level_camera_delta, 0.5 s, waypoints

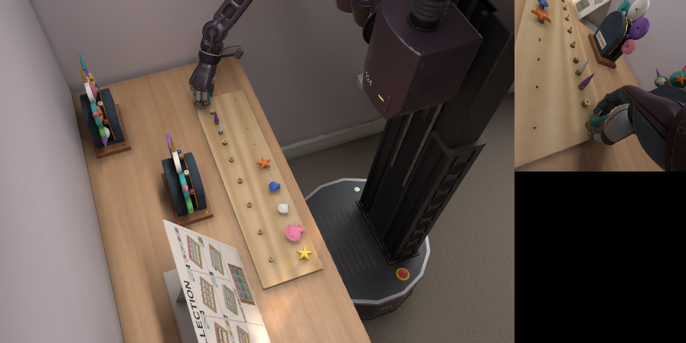R -147 1176 1018, -1 100 0, -42 0 -91, 22, tips 12 22 104, 20 57 105, 5 57 105, -8 34 56, -18 33 50. Base. Camera 1215, 0 84 54, 100 0 0

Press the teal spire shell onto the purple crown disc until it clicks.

R500500500500500500486t500507500i500490500m500492500r500500500l500500499 B500500500
